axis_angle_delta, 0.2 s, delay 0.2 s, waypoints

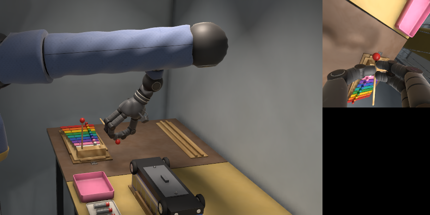R 597 -167 106, -36 38 -85, -91 7 42, 0, tips 0 -12 158, 15 8 160, -15 8 160. Base. Camera -456 -1258 719, 74 60 -31, 65 -76 6

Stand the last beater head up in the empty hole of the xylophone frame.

position: -0.3 1.4 2.9; rotation: -0.10 0.70 -0.70 40.7; thumb: 0.0 0.5 -0.3; index: 0.0 -0.4 -0.2; middle: 0.0 -0.5 -0.3
base: 0.0 0.0 0.0
